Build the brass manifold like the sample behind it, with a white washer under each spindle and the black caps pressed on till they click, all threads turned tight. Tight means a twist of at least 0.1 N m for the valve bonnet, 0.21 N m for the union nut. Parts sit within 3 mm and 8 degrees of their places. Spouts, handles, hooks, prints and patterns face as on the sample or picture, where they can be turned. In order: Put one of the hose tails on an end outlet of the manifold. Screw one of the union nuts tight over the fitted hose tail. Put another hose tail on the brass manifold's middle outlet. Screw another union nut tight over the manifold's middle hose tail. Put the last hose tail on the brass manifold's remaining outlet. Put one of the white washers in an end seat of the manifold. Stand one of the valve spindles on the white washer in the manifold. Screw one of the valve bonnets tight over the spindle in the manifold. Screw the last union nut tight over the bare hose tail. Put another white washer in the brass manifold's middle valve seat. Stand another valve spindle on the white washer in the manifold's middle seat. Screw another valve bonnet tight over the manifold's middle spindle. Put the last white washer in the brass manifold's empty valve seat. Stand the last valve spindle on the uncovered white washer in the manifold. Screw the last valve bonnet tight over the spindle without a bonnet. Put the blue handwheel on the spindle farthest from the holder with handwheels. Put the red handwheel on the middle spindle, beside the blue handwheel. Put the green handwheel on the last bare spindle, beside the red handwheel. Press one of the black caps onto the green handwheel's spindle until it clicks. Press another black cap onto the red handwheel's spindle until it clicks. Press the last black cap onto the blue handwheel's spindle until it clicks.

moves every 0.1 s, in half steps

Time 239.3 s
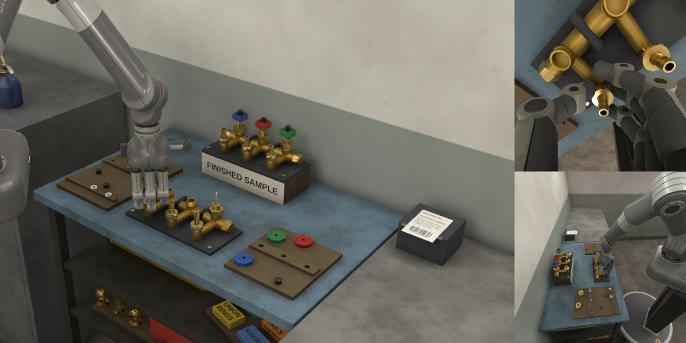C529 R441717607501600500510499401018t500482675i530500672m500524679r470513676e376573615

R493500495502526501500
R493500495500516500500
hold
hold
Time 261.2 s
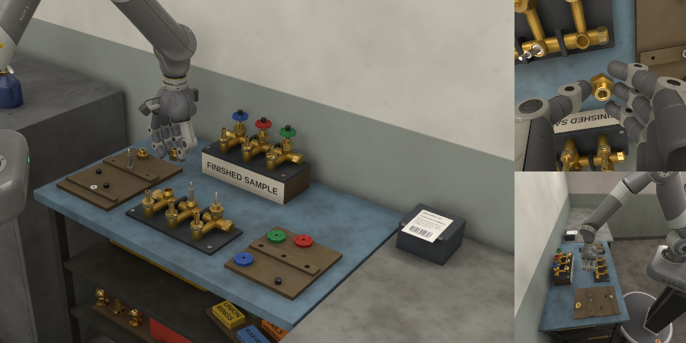C529 R454696631497600504432495573027t500476675i530517676m500526679r470518676e404558580

R540490415499462502500e516490457
R539494423500464500500e515494465
R531502435502468501500e518498468
R525508445501470503500
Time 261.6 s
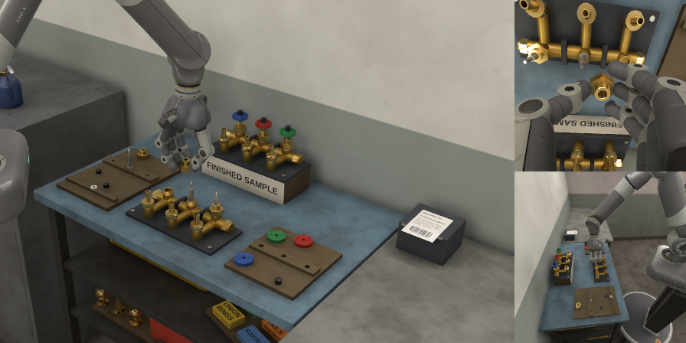C529 R462695613495600504415494552027t500476675i530517676m500526679r470518676e408557571

R519512460499474502500
R513514477499480502500
R505510491500488500500
hold
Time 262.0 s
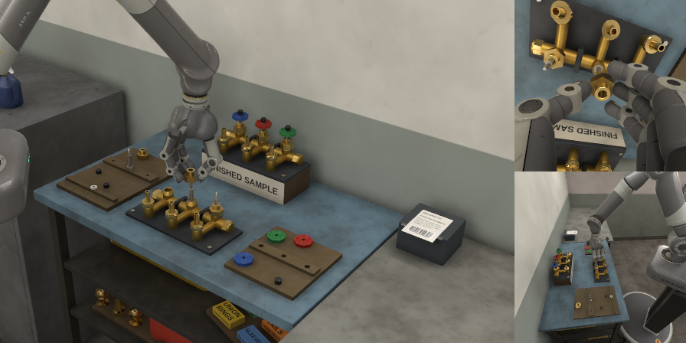C529 R465698607493600503408493538027t500476675i530517676m500526679r470518676e411558568

R498500499498500499500
hold
hold
R500512500500500496500
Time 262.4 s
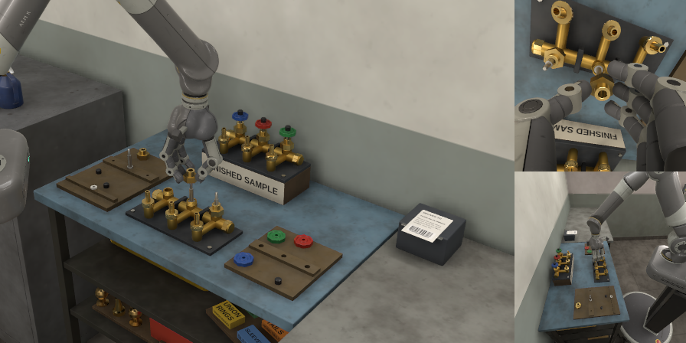C529 R465698607494600502408493537027t500476675i530517676m500526679r470518676e411558569

R500524500500500494500
R500532500
R500532500
R500526500
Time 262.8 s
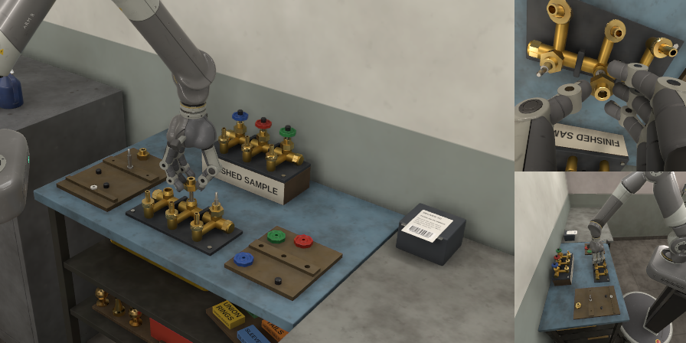C529 R465704607496600502407496538027t500476675i530517676m500526679r470518676e414560571

R500516500t500507498i500499500m500488496r500499500
R500506500
hold
hold
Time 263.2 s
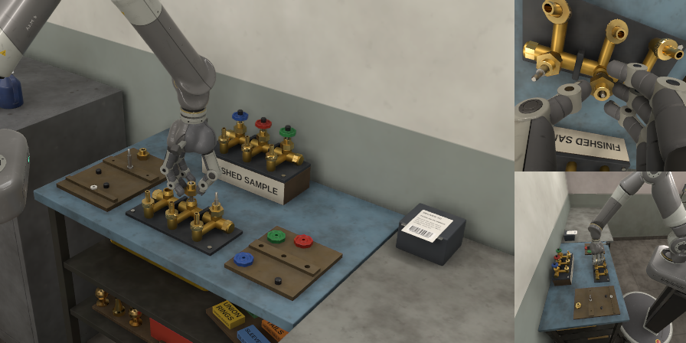C529 R465707607496600502407496537026t500476675i530516676m500526679r470517676e415562571

R500508500
R500518500
R500520500
R500520500
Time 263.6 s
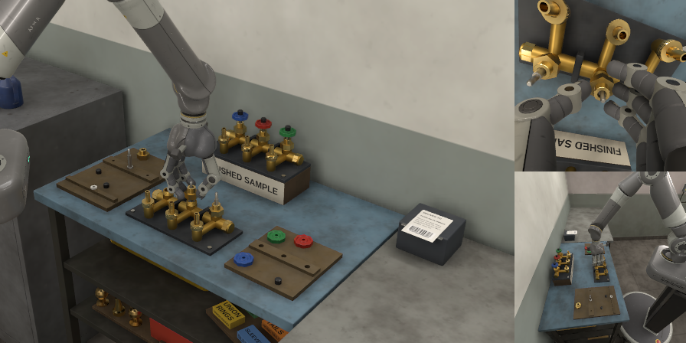C529 R465710608496600502407496537026t500476675i530516676m500526679r470517676e417563572

R500516500
R500510500
R500504500
hold
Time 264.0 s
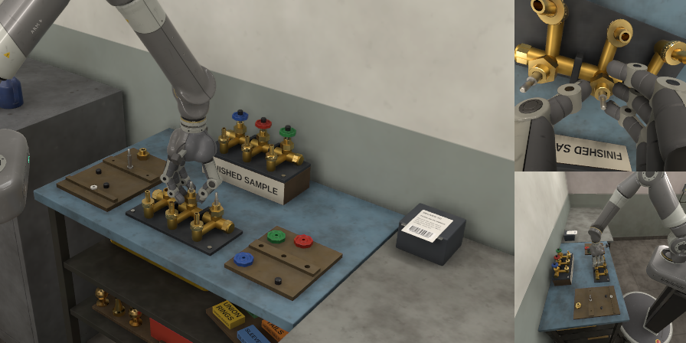C529 R465712608496600502407496537026t500476675i530516676m500526679r470517676e418565573

hold
R499500497499544497500
R499500497499588497500
R497500497498602499500m500487496e473498537
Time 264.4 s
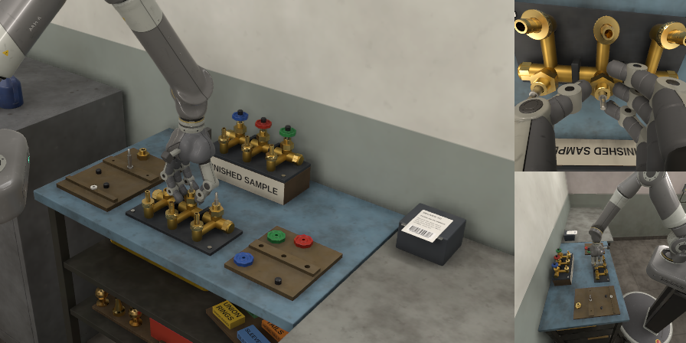C529 R465712607498600502419497558026t500477675i530516676m500526679r470517676e416564575

R497500497498602499500
R496500499496602499500
R496500499497602501500
R498500499497602501500
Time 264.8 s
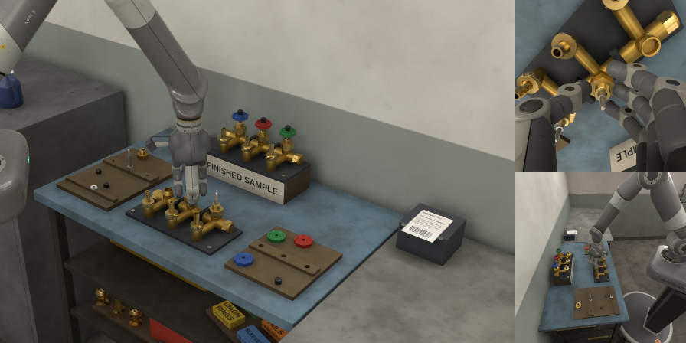C529 R465712607500600501495499600026t500477675i530516676m500526679r470517676e410564584

R498500499497602501500e472510545
R496500499498602499500
R496500500500602500500
R497502501500602500500
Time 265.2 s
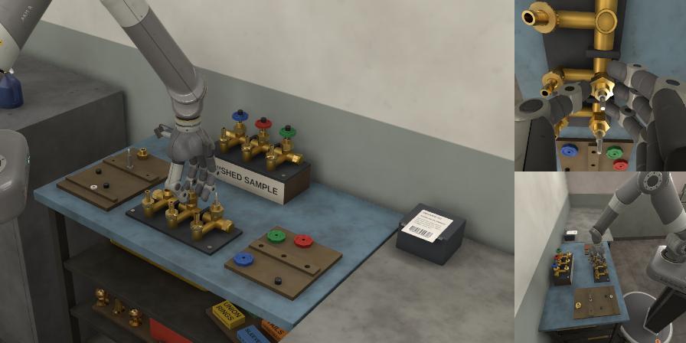C529 R464712607500600500568499574026t500477675i530516676m500526679r470517676e404566593

R497502501499602502500
R497500501500602500500e472518545
R497502501500602500500
R499500504500600500500
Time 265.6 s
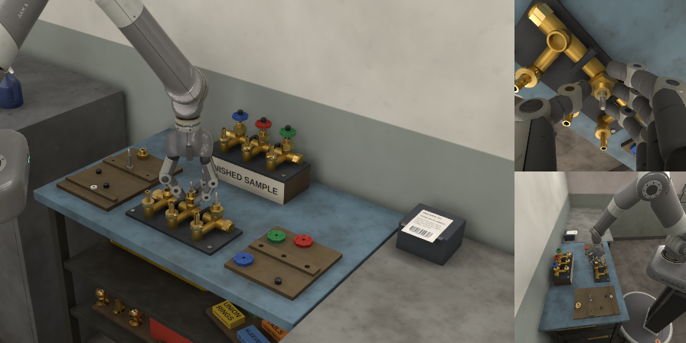C529 R464712608500600500600500503026t500477675i530516676m500526678r470517676e398570602

R499500502500602500500
R499502502500602500500
R499502502500602500500e472534547
R501500503500602500500
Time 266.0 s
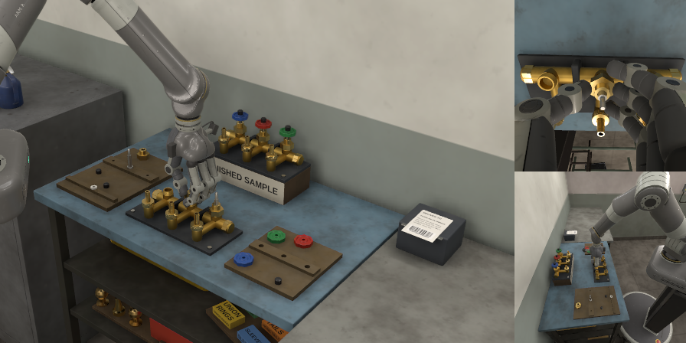C529 R464713608500600500572500430026t500477675i530516676m500526678r470517676e392575612

R501500503500602500500
R502502501500600500500
R502502501500600500500
R502500501500602500500e474550541
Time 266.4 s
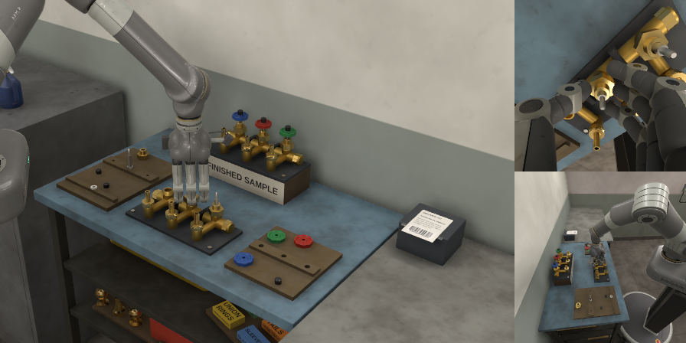C529 R465713608500600500511500401026t500477675i530516676m500526678r470517676e387584621

R502502501500602500500
R503502499500602500500
R503500499500594500500
R502500501500558500500
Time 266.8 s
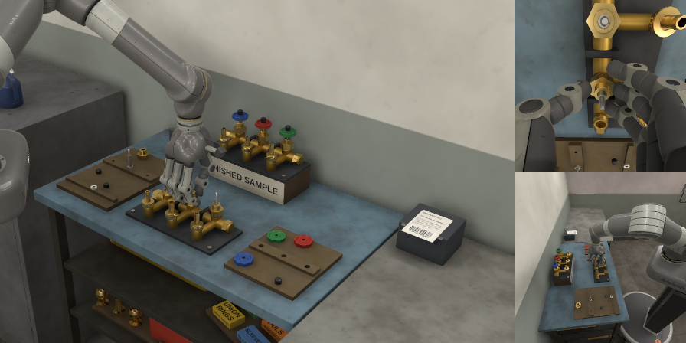C529 R465713608500600500431500428026t500477675i530516676m500526678r470517676e381595629

hold
R502502501500502500500
hold
Rt500505499m500489497
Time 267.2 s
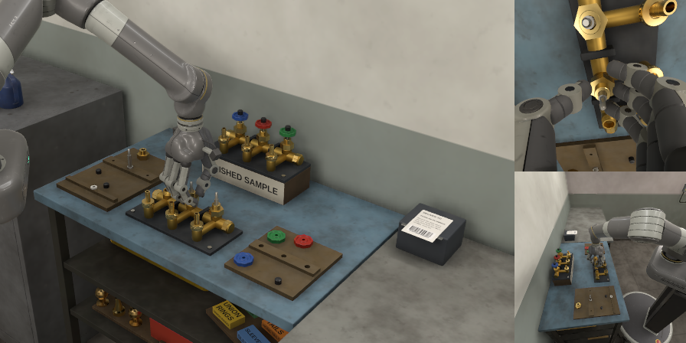C529 R465713608500600500424500435026t500477675i530516676m500527678r470517676e381596629

R500500500500496500500t500501500m500496499
R500500500500494500500t500499500i500501500m500501500r500501500
R500502500500492500500t500498500i500502500m500502500r500502500
R501500498500492500500t500496500i500504500m500503500r500504500
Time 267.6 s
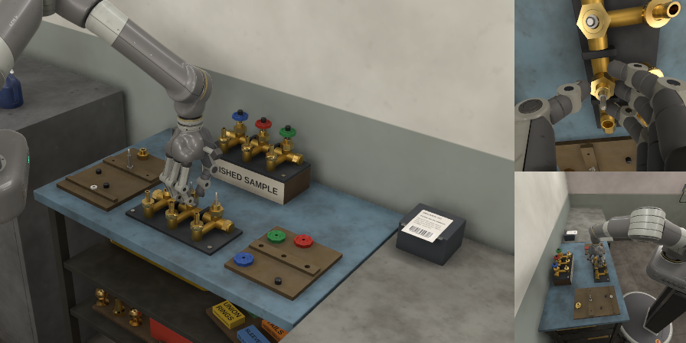C529 R465713608500600500427500431031t500475676i530517676m500529679r470518676e381596629

R501498498500484500500t500495500i500505500m500504500r500505500
R500496500500470500500t500492500i500512501m500506499r500511501
R498490499500442500500i500511501m500503499r500510501
R499486497500414500500m500500499r500508501e514454469
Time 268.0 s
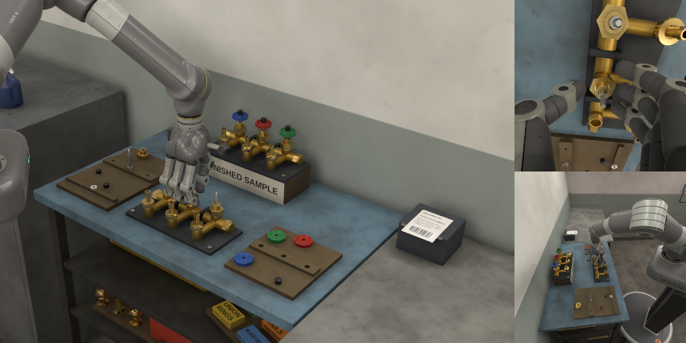C529 R465711608500600500455500411042t500468676i530529677m500534678r470528677e383591626

R499490497500402500500i500504501m500498500e520452465
R498496499500400500500e523454462
R498500499500400500500t500499500
R499500497500398500500i500501500
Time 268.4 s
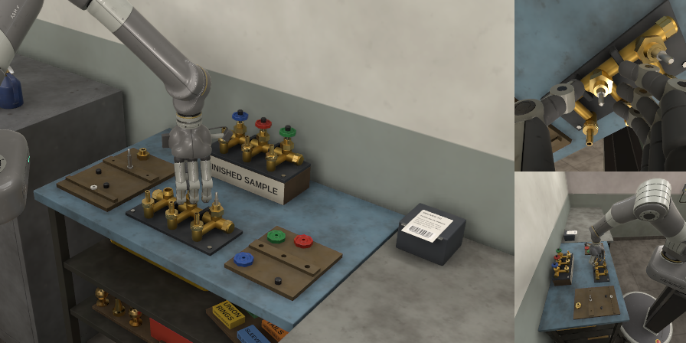C529 R465711608500600500522500402042t500467676i530531678m500532678r470531677e387581618

R499500497500400500500r500501501
R498500499500400500500
R500500500500400500500e525472462
R500498500499400502500
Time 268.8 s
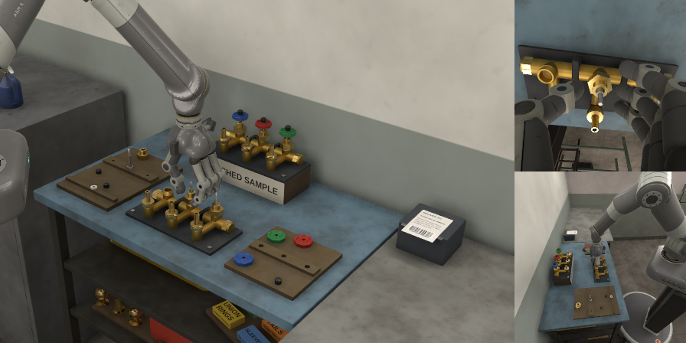C529 R465711608500600500589500455042t500466676i530532678m500532678r470532678e393573608

R500500500499400502500
R501500498500400500500
R501500498500400500500
R500500500500402500500e521484465
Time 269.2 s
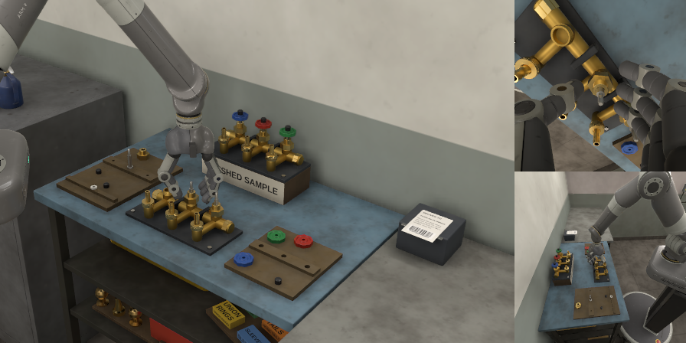C529 R465711608500600500595500531042t500466676i530532678m500532678r470532678e400568599

R500500500500400500500
R498500499500400500500
R500500500500400500500
R501500498499400502500e523492468
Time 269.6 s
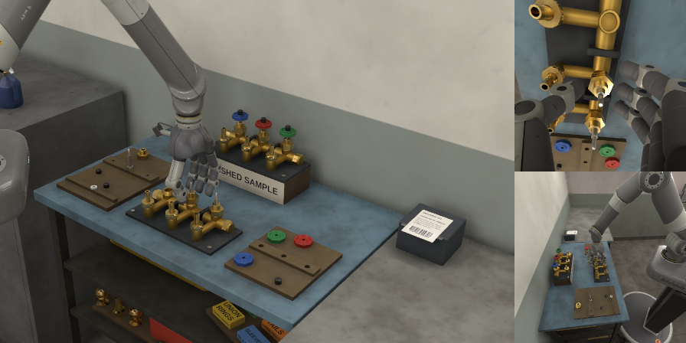C529 R465711608500600500545500589042t500466676i530532678m500532678r470532678e405565591

R500500500499402502500
R500500500500400500500
R501500498500400500500
R500500500502400501500e519498471
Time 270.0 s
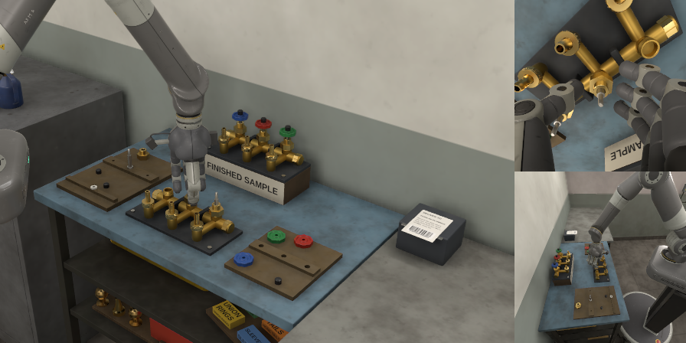C529 R465711607500600500479501598042t500466676i530532678m500532678r470532678e409563583

R502502501502400501500
R500504500500400500500
R500510500500402500500
R500516500500408500500
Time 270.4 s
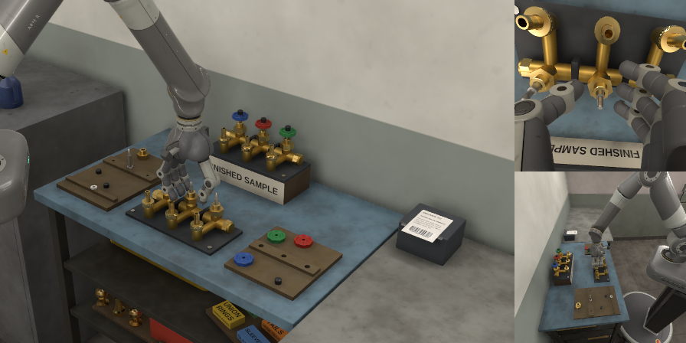C529 R465713608500600500412500547042t500466676i530532678m500532678r470532678e414564577

R500510500500444500500
R500502500500482500500
hold
hold
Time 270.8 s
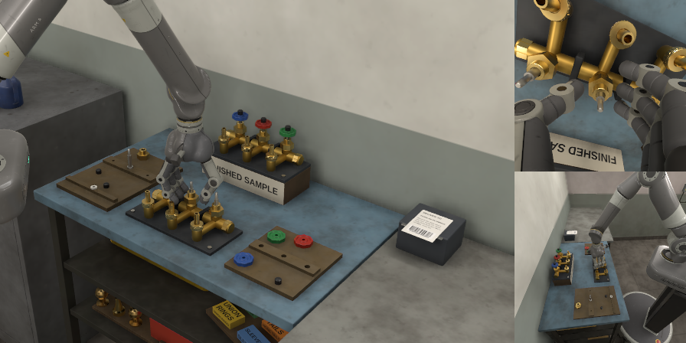C529 R465713608500600500405500532042t500466676i530532678m500532678r470532678e417564575

R500502500500504500500t500504500i500496500m500496500r500495500
Rt500512500i500488500m500488500r500487500
R498500499500506500500i500488500m500488500
R501500498500508500500t500501500i500499500m500499500r500498499
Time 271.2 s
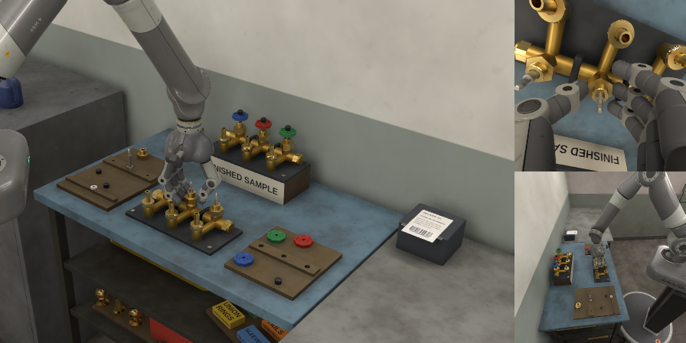C529 R465714608500600500406500534028t500473676i530523678m500525679r470522679e417564575

R501500498500510500500t500504498i500500499m500498499r500499499
R501500498500518500500t500510496i500498498m500494497r500498498
R501500498500552500500t500514495i500495498m500492497r500494498
R499500497500586500500e480500531
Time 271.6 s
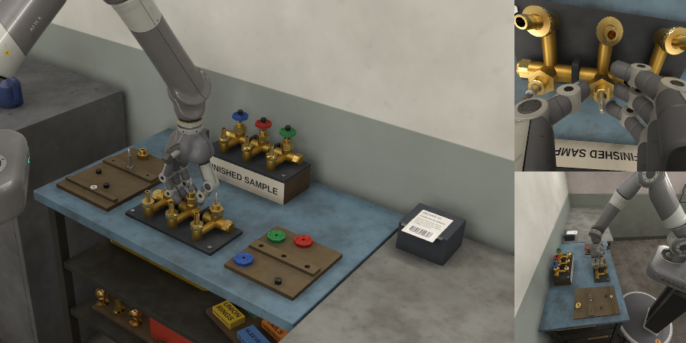C529 R465714607500600500416500554027t500476675i530521676m500526678r470520677e416565577

R497498497500600500500t500512496i500495499m500489497r500495499
R496498499500602500500m500487497
R496498499500602500500
R496498499500602500500r500498500
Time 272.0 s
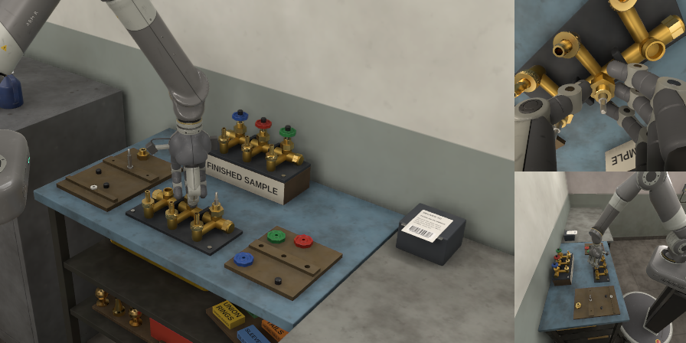C529 R465714607500600501489499599027t500477675i530516676m500527678r470515676e411565584

R498498499500602500500t500511496i500499500m500486496e475506540
R498498499498602499500i500499500m500485496
R497500501498600499500
R497500501500600500500
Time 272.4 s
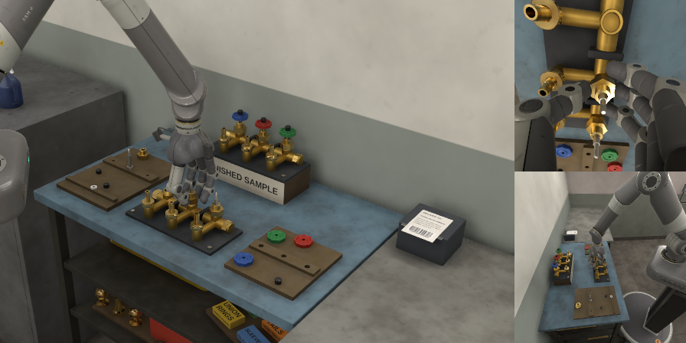C529 R464714607500600500563500578026t500477675i530515676m500527679r470514676e406566592

R497498501500602500500
R499498502499602502500
R499500502499602502500e472520545
R499500502500600500500
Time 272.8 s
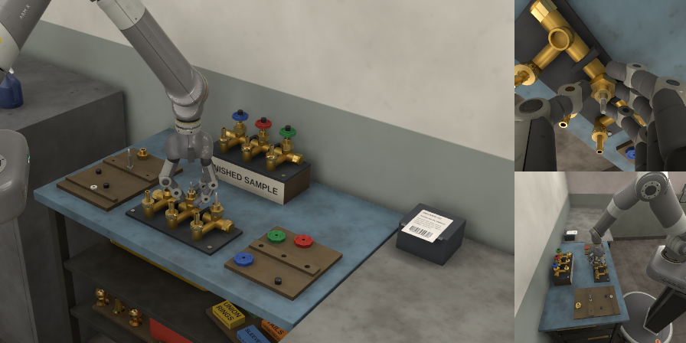C529 R464714608500600500600500509026t500477675i530515676m500527679r470514676e400570601

R499498502500600500500
R499498502500602500500
R501500503500602500500e469532548
R501500503500602500500
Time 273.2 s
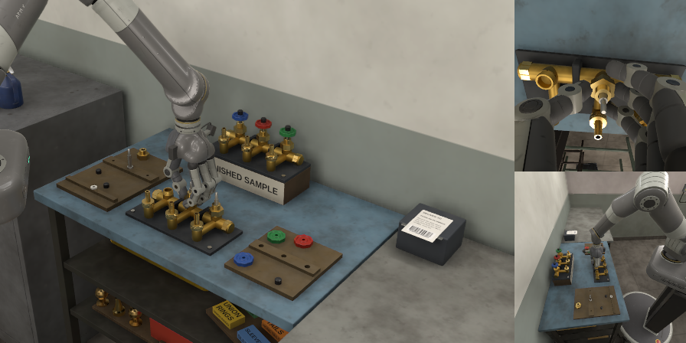C529 R464714608500600500576500436026t500477675i530515676m500527679r470514676e394575611

R502500501499602502500
R502500501499600502500
R502498501500602500500
R503498499501602498500
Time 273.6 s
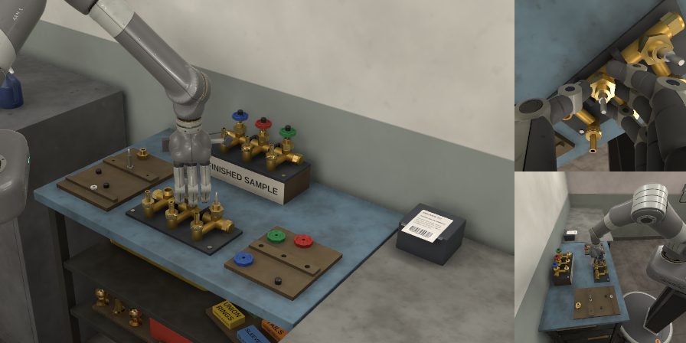C529 R465714609500600500508500400026t500477675i530515676m500527679r470514676e388583620

R503500499500602500500e475546540
R503500499500602500500
R503500499500602500500
R501500498502594501500
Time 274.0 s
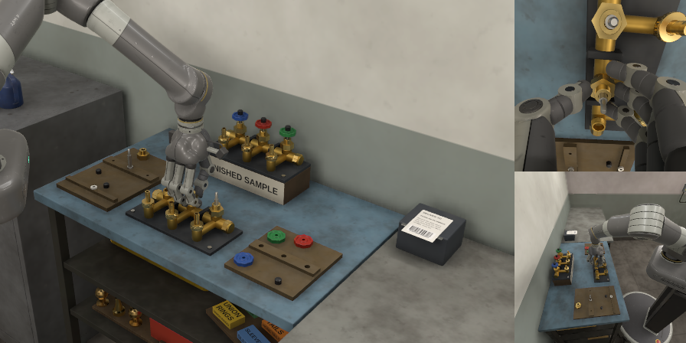C529 R465714608500600500435500424026t500477675i530515676m500527679r470514676e383594628

R501500498502558501500
R500498500500518500500t500511497i500499500m500484495r500499500
R500498500
hold
Rt500509497m500487497
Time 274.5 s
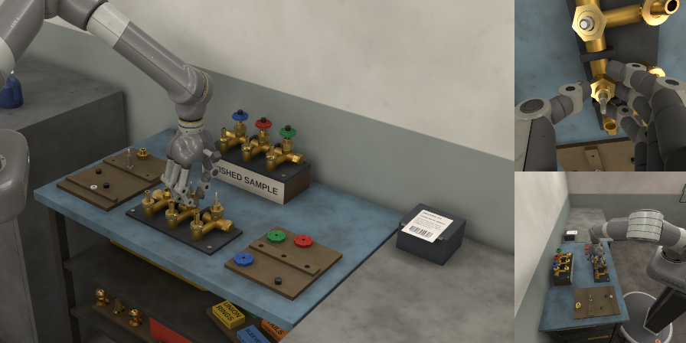C529 R465714608500600500423499436026t500477675i530515675m500527679r470513676e382597630

R500500500501498498500t500503499m500496499
R500500500501496498500t500499500i500501500m500501500r500501500
R498500499500494500500t500497500i500503500m500502500r500503500
R498500499500492500500t500496499i500504500m500503499r500505500
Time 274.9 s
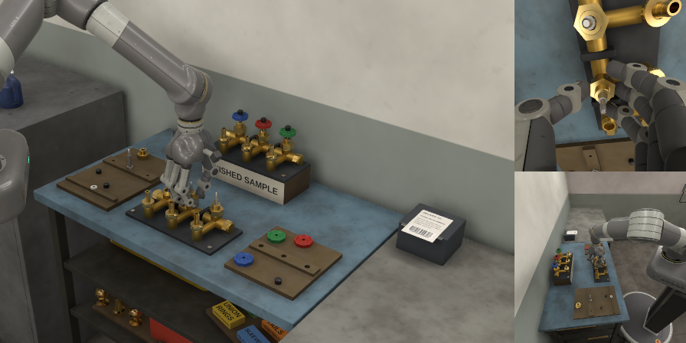C529 R465714608500600500425500433031t500475675i530516675m500529679r470514676e382597630

R500496500500484500500t500496499i500505500m500504499r500505500
R500492500500472500500t500492500i500512501m500506499r500514501e503488493
R501486498500442500500t500493501i500512502m500502500r500513502
R499482497500414500500i500510502r500511502
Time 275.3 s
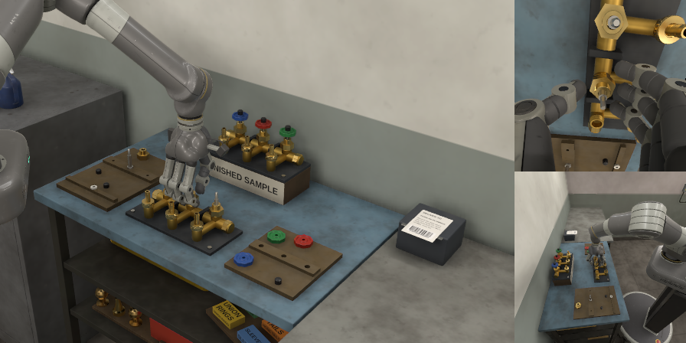C529 R465712608500600500453500412042t500468675i530528677m500534678r470527677e382593627

R499486497500402500500m500498500
R499496497500398500500r500503501
R498500499500400500500t500499500
R498500499500400500500e522462463
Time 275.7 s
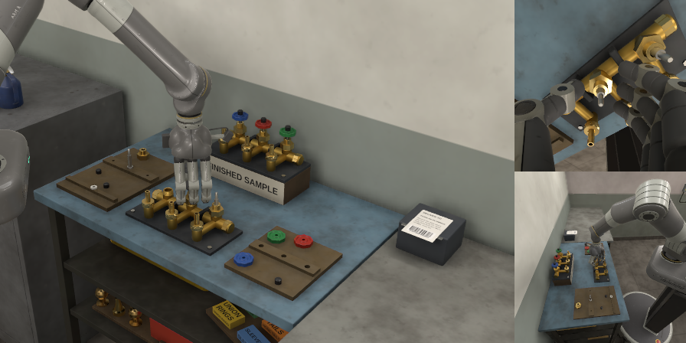C529 R465711608500600500529500404042t500467676i530531678m500532678r470531678e387581618

R498498499500400500500i500501500
R498498499500400500500
R501500498500400500500
R501500498500400500500
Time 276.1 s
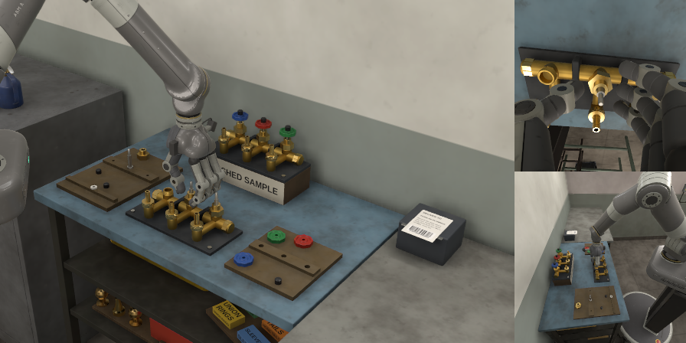C529 R465711608500600500583500444042t500466676i530531678m500532678r470531678e393573609

R500498500500400500500e524478464
R500498500500400500500
R500500500500400500500
R501500498500400500500
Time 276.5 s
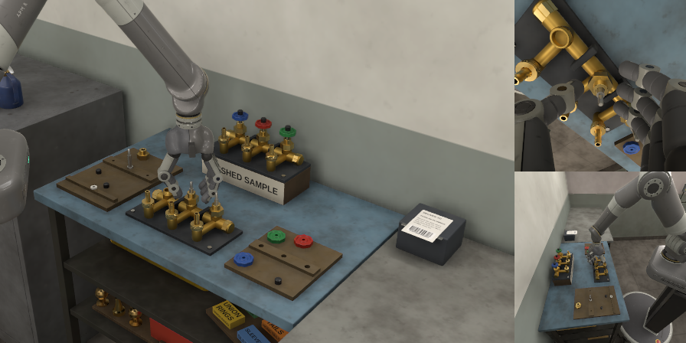C529 R465711608500600500596500528042t500466676i530532678m500532678r470531678e399568600

R501500498500402500500
R498500499499400502500
R500500500499400502500e520490469
R503500499500400500500
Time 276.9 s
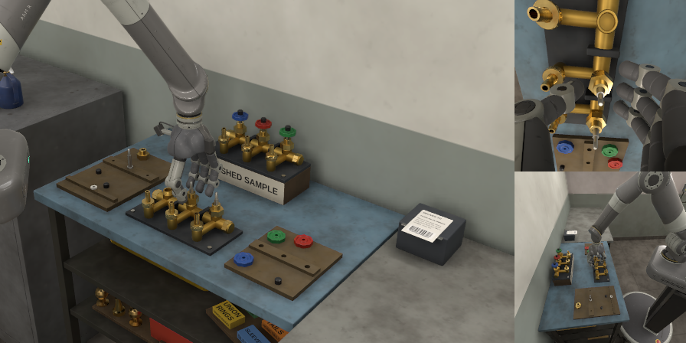C529 R465711608500600500548500588042t500466676i530532678m500532678r470531678e404565592

R500498500500400500500
R500498500500402500500
R500500500500402500500
R500502500500400500500e519496471
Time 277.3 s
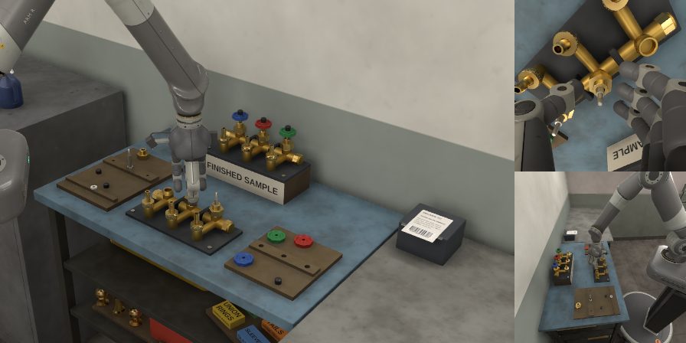C529 R465711608500600500472500596042t500466676i530532678m500532678r470531678e409563584

R500502500500400500500
R500504500500400500500
R501512498500400500500
R500520500500408500500e527510480
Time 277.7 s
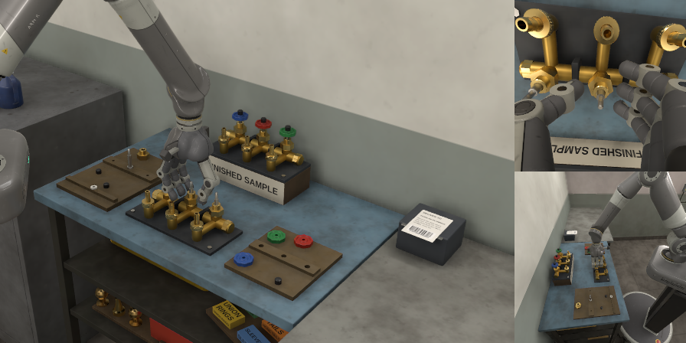C529 R465712608500600500418501557042t500466676i530532678m500532678r470531678e414563577

R500514500500444500500e516508491
R500504500500482500500e506504496
hold
hold
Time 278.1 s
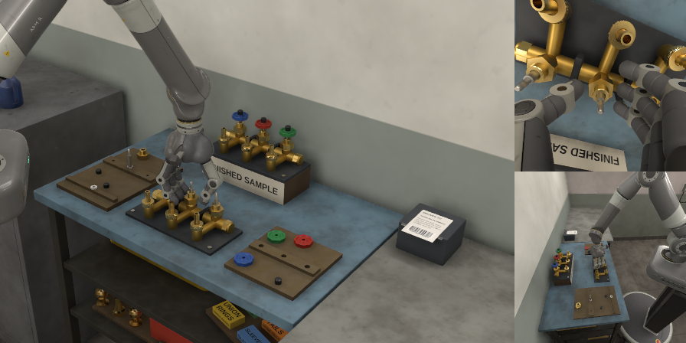C529 R465714608500600500406500534042t500466676i530532678m500532678r470531678e416565576

R500500500500504500500t500504500i500497500m500496500r500495500
Rt500512500i500489500m500488500r500488500
R500500500500506500500i500489500m500488500r500488500
R500500500500508500500t500505500i500490500m500495500r500494500
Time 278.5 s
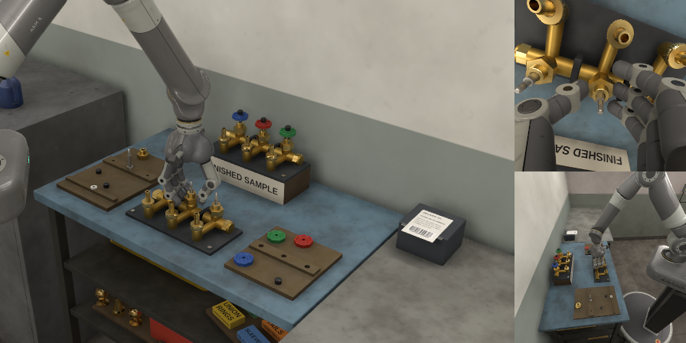C529 R465714608500600500407500537028t500474676i530524678m500525679r470522678e416565576

R500500500500510500500t500499500i500496501m500500499r500496500
R500500500500518500500t500504499i500501500m500496499r500498499
R499500497500550500500t500511497i500499499m500492498r500495498
R499500497500584500500t500516494i500496497m500490497r500493497
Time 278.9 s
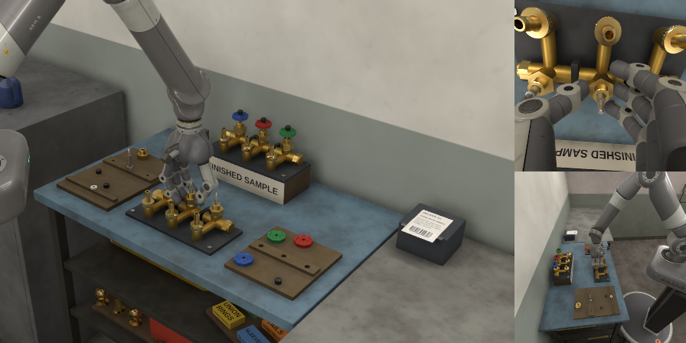C529 R465714607500600500417500556028t500475676i530520678m500526679r470518677e415564578

R499500497500598500500t500516494i500495498m500489497e479502533
R499500497500600500500i500495499m500487497r500496499
R496500499500598500500m500486496
R498500499500598500500e478504537
